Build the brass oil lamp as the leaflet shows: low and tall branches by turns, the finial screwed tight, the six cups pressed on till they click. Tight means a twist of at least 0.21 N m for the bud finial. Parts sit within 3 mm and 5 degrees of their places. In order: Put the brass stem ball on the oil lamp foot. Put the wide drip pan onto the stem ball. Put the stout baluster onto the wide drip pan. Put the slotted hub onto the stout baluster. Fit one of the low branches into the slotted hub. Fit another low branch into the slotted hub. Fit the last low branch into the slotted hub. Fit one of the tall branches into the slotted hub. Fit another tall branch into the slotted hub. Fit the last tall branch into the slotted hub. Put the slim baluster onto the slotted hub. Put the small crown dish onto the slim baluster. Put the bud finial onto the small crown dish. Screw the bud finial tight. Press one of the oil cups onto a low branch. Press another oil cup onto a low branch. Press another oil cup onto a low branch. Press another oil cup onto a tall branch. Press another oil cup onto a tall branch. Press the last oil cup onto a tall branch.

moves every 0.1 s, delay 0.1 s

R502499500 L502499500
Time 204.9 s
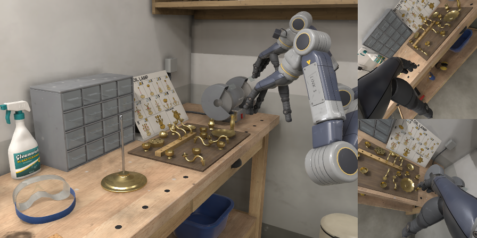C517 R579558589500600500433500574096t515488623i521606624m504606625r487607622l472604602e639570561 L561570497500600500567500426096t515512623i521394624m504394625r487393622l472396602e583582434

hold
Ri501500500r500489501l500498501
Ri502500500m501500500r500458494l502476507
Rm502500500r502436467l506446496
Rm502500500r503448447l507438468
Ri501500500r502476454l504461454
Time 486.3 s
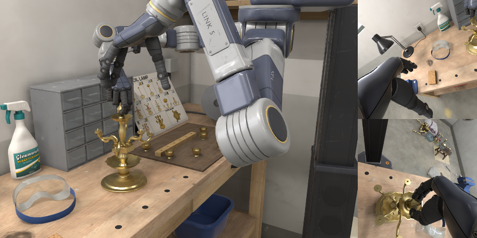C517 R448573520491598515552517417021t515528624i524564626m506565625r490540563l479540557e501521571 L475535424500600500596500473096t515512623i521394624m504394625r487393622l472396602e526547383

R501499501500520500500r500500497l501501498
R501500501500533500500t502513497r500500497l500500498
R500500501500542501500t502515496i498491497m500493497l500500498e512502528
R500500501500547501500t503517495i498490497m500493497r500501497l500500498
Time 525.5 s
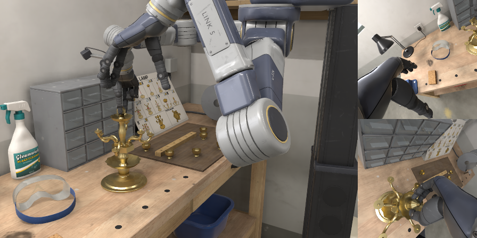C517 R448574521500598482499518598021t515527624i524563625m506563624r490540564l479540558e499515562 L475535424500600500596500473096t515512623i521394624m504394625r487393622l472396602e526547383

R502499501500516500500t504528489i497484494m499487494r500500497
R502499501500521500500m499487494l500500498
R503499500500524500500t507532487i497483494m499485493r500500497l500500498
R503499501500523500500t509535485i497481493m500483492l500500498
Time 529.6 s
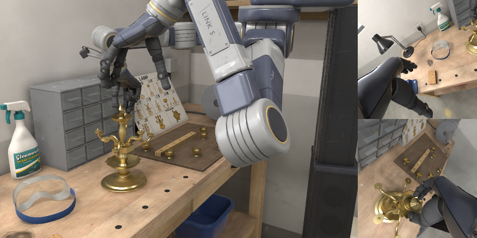C517 R448574521495599484532517593036t515521624i523572625m506573625r490540566l479539559e498517556 L475535424500600500596500473096t515512623i521394624m504394625r487393622l472396602e526547383

R500499502499455501500e504492525
R500499501500451500500
R501499500500449500500e507490529
R501499499500448500500
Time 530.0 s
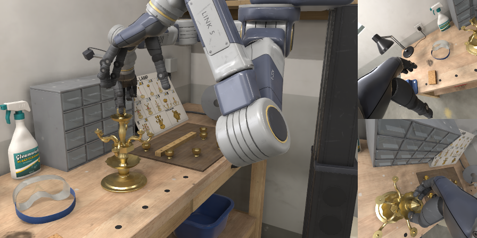C517 R448574521507598484462518591036t515521624i523572625m506573625r490540566l479539559e500513568 L475535424500600500596500473096t515512623i521394624m504394625r487393622l472396602e526547383

R500499500500452500500e510496529
R500500500499457500500
R501500500499466500500e510499521
R502499500500478500500
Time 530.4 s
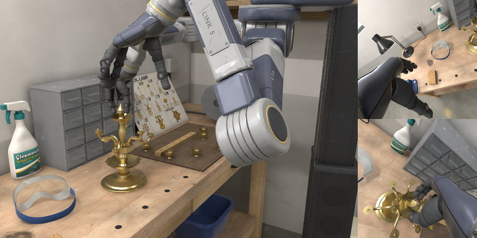C517 R448574521515598491415518549036t515521624i523572625m506573625r490540566l479539559e504512580 L475535424500600500596500473096t515512623i521394624m504394625r487393622l472396602e526547383

R502499501500489501500
hold
hold
R501499501500500500500
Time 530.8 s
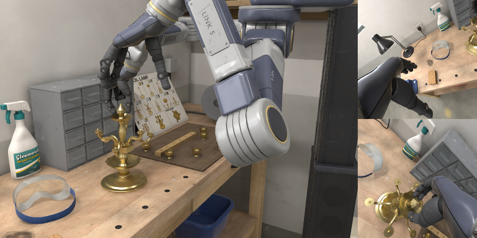C517 R448573521516599493410517540036t515521624i523572625m506573625r490540566l479539559e505512582 L475535424500600500596500473096t515512623i521394624m504394625r487393622l472396602e526547382

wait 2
Rt500505500i501496500m500496500
hold
Rm500496500
Rt500504500i500496500m500496500
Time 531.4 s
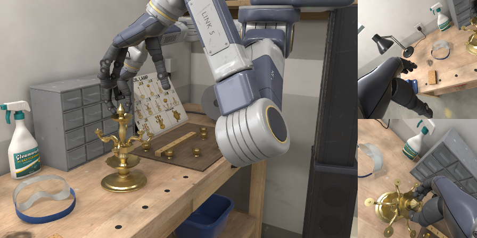C517 R448573521516599493410517540029t515525624i524569625m506569625r490540566l479539559e505512582 L475535424500600500596500473096t515512623i521394624m504394625r487393622l472396602e526547382

Rt500504500i500496500m500496500
Rt500499500m500496500
Rt500499500i500496500m500496500
Ri499501500m500496500
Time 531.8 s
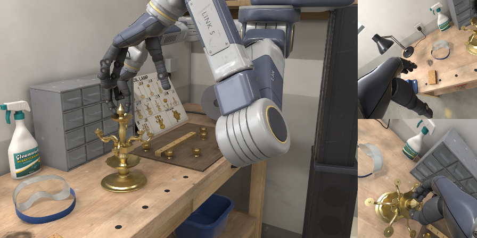C517 R448573521516599493410517540024t515526625i524566625m506565625r490540566l479539559e505512582 L475535424500600500596500473096t515512623i521394624m504394625r487393622l472396602e526547383

Rm500495500
Rt500506499i499498500m500499500
Rt501515497i499493499m500496498r500500497l500501498
Rt501519495i499491498m500494497l501500497
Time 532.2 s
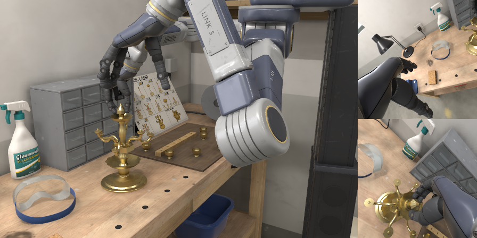C517 R448573521516599493410517540023t515526625i523565625m506563626r490540566l479539559e505512582 L475535424500600500596500473096t515512623i521394624m504394625r487393622l472396602e526547382

R502500500500502500500t501516495m500493496r500500497
R502500501500506500500t502517495i499490497m500491496r500500497l501501497
R502500501500513500500m500491497r500500497l500500498
R502499501500519500500l500500498e494497487
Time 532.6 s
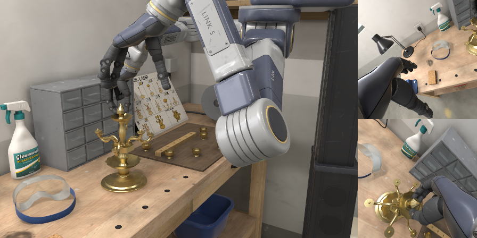C517 R448573521515599492413517546021t514528624i524564625m506563625r490540562l479540556e504513580 L475535424500600500596500473096t515512623i521394624m504394625r487393622l472396602e526547382

R502499501500524500500t504520494i498490497m499490496r500500497l500500498
R502499501500528500500t506522493i498488496m499489495l500501498
R502499501500527499500t507523492m499489495r500501497l500501498
R502500500500522499500t509523493l500501498
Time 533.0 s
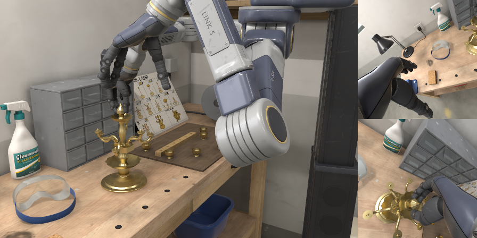C517 R448573521511599487436517575019t510529624i524563625m506562625r490540559l479540553e502513573 L475535424500600500596500473096t515512623i521394624m504394625r487393622l472396602e526547382

R502499500500516500500t511523493r500501498
R501499500500510500500e498499493
R500499499499505500500
Rt514522493i497487496m500492497r499501499l500501499
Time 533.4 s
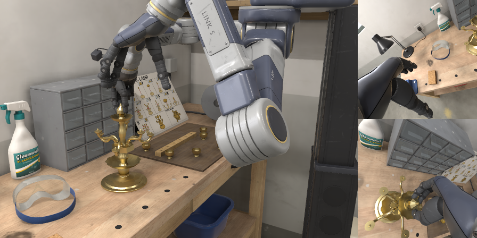C517 R448573521508599485453517587017t509530624i525563625m506560624r490541557l478541551e501513570 L475534424500600500596500473096t515512623i521394624m504394625r487393622l472396602e526547383

hold
R500499499500500500500
Rt516522492r500501499
R501500500
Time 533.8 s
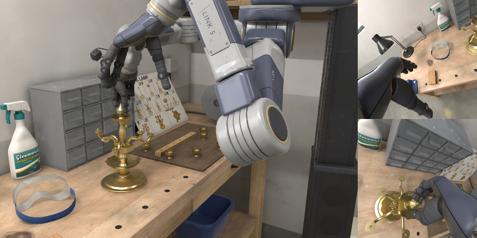C517 R448573521508599485454517587017t509530624i525563625m506560624r490542556l478542551e500513570 L475535424500600500596500473096t515512623i521394624m504394625r487393622l472396602e526547383

hold
hold
Rt516523492i496485495m500494498r500501500
hold
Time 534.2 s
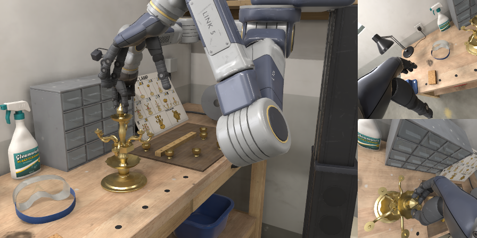C517 R449573521508599485454517587016t512530624i524564625m506558623r490543556l478542550e501513570 L475534424500600500596500473096t515512623i521394624m504394625r487393622l472396602e526547383

hold
Rt512518494i498488496m500497498
Rt505507499i500495499m500499500
Rt500499500i500501500m500501500
Rt500498500i500502500m500502500
Rt501497500i500503500m500503500
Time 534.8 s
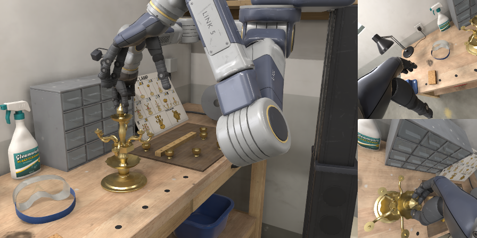C517 R449573521508599485454517587020t511527624i524566626m506559624r490543556l478542550e501513570 L475535424500600500596500473096t515512623i521394624m504394625r487393622l472396602e526547383

Rt501497500i500504500m500504500
Rt503493500i500507500m500511501r500500503l500499501
Rt503494500i500505500m501513501r500498506l501498505
Rt503497500r500498504l500498504
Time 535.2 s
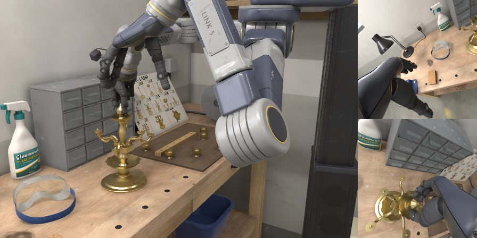C517 R448574521508599485454517587035t513521624i524572626m506570625r490543558l478541552e500513570 L475535424500600500596500473096t515512623i521394624m504394625r487393622l472396602e526547383

Rm500503501r500498506l501499506
R501499501500499500500
R500499501500493500500m500498500r500499505l501500504
R500499500500486500500r500500502l500500502
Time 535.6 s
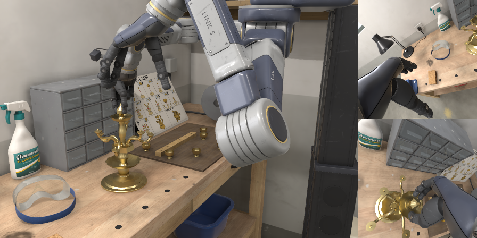C517 R448573521509598485450517585037t515521624i524573626m506573625r490541564l479539558e501513570 L475535424500600500596500473096t515512623i521394624m504394625r487393622l472396602e526547383

R500499500500484500500r500500502
R501499500499486500500l500500501
R501499501499492500500
R502500501500497500500
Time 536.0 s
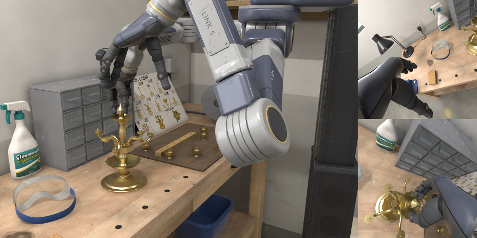C517 R448573521512598487435518574036t515521624i524573626m506572625r490541566l479539559e502513574 L475535424500600500596500473096t515512623i521394624m504394625r487393622l472396602e526547383

hold
hold
Rt500502500i500496499m500497500
R501499501t500504500i500494499m500495500
Ri500495500
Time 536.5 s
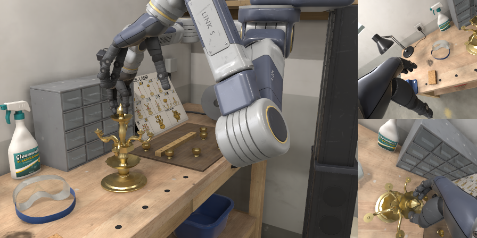C517 R448573521512598487434518573034t515522624i524571625m506571625r490541566l479539560e502513574 L475535424500600500596500473096t515512623i521394624m504394625r487393622l472396602e526547383

Rt500504500i500497500m500495500
Rt500503500i500497500m500495500
Rt500503500i500496500
Rt500498500m500495500
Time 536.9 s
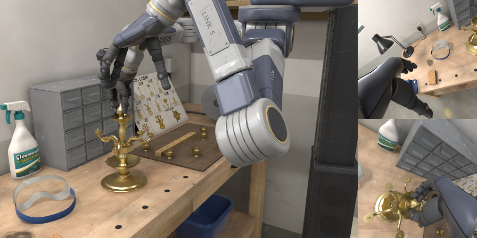C517 R448573521512598487434518573025t515526624i524566625m506565625r490541566l479539560e502513574 L475535424500600500596500473096t515512623i521394624m504394625r487393622l472396602e526547383

Ri500496500m500501500
Rt501514497i499495499m500494498r500500499l500500499
Rt503530490i498488496m499487494r500500497l500500497
Rt504535487i497485494m499484493l501500497
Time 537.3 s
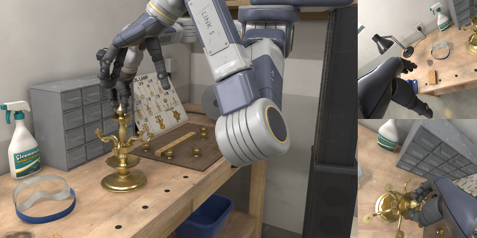C517 R448573521512598487434518573021t515527624i524563625m506563625r490541565l478539559e502513574 L475535424500600500596500473096t515512623i521394624m504394625r487393622l472396602e526547383

Rt503529490i498487495m499486494r500500497
Rt503529489i498485494m499485493r500500497l501501498
R502499501500504500500i498485495l501500498
R502499501500509500500i498486495r500500497l500500498
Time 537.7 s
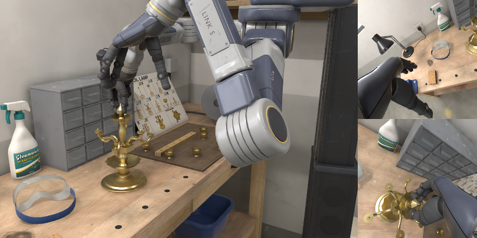C517 R448573521512598487436517575019t515528624i524563625m505562625r490541562l479540555e502513573 L475535424500600500596500473096t515512623i521394624m504394625r487393622l472396602e526547383

R502499501500516500500t503530489i497485495r500500497l500500498e496499490
R502499502500522500500t505534486i497483494m501484493l500500498
R502499502500522500500t507537483i496481492m500482491r500501497l500501498
R503500501499520500500t510540481i496481492m500480491l500501498
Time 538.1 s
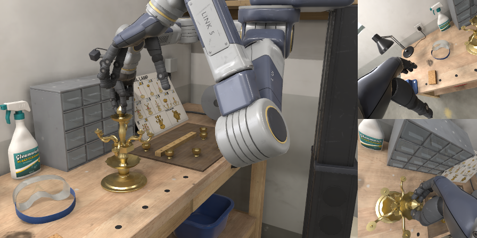C517 R447573521507599484459517590019t510528624i524561625m506563625r490541559l479540553e500514568 L475535424500600500596500473096t515512623i521394624m504394625r487393622l472396602e526547382

R503500501500514500500m499479490
R504499501500508500500t514540481r499501498l500501499
R503499500499504500500l500501499
R503500500t515541480
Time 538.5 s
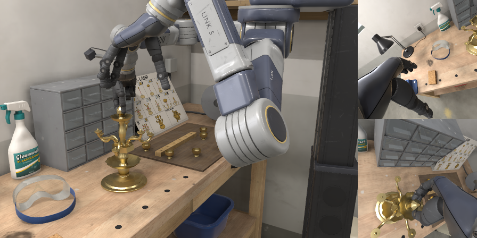C517 R448573521504599483473517595019t508528624i523561625m510563625r490542556l478541551e500515566 L475535424500600500596500473096t515512623i521394624m504394625r487393622l472396602e526547383

hold
hold
Rt513535486i498485494m495482492r500501500
Rt505514497i499494498m498493498
Rt500499500i500501500m501500500r500499500
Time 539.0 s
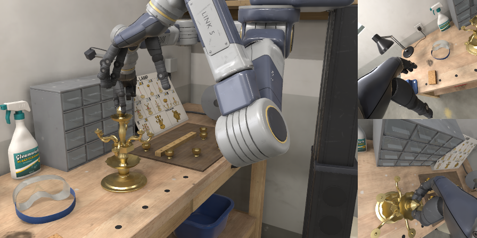C517 R448573521504598483473517595019t509528624i523562625m508563625r490542556l478542551e500515566 L475535424500600500596500473096t515512623i521394624m504394625r487393622l472396602e526547383

R502500500t500498500i499502500m501502500r500499500
Rt500497500i499503500m502503500
Rt500496500i500503500m501504500
Rt503493500i500509500m500508500r500499502l500499501
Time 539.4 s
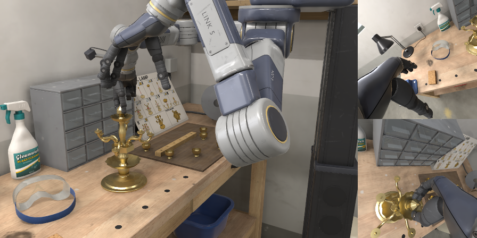C517 R448573521505598483473518595025t508525624i523565625m510566625r490541556l478542551e500515566 L475535424500600500596500473096t515512623i521394624m504394625r487393622l472396602e526547383

Rt505495500i500509500m498508500r500499506l501498505
Rt505498500i500505500m498504500r500499505l500498504
Rl501498504
Rt502501500m498499500r500500502l500499504
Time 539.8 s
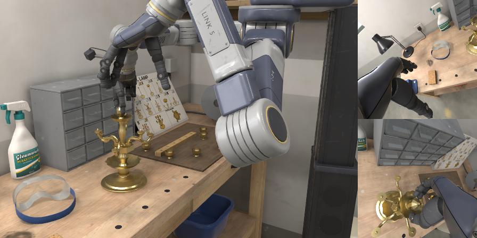C517 R448573520505598483473518595038t513520624i523573625m509574625r490540561l478540555e500515566 L475535424500600500596500473096t515512623i521394624m504394625r487393622l472396602e526547382

R501499501500494500500m498499500r500500502l501500504e501496503
R501499501500488500500r500500502
R501499501500486501500r500500502
R501499501500488501500r500500502l500500501
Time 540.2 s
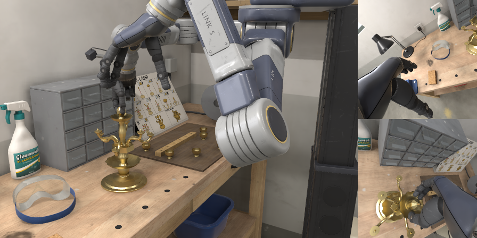C517 R448573521507598484462518591037t514521624i523573625m507572625r490540564l479539559e500514569 L475535424500600500596500473096t515512623i521394624m504394625r487393622l472396602e526547383

R501499501500493500500r500500502
hold
hold
hold
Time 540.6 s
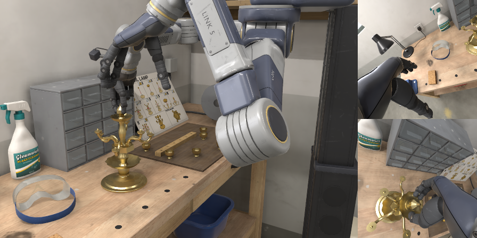C517 R448573521508598484454518587037t514521624i523573625m506572625r490540566l478539560e500514570 L475535424500600500596500473096t515512623i521394624m504394625r487393622l472396602e526547383

Rt501504500i500497500m500495500
hold
Ri500497500m500495500
Rt500503500i500497500m500495500
Rt500503500i500497500m500495500
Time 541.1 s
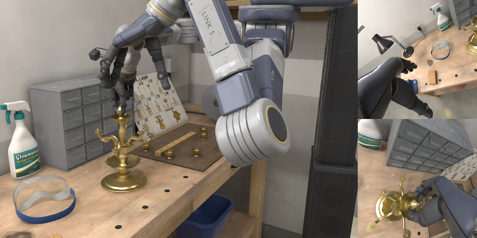C517 R448573521508598484454518587029t515524624i523569625m506567625r490540566l478539560e500514570 L475535424500600500596500473096t515512623i521394624m504394625r487393622l472396602e526547383

Ri500497500m500495500
Rt500498500i500497500m499500500
Ri500497500
R502500500i500497500m500501499
Ri500497500
Ri500501500
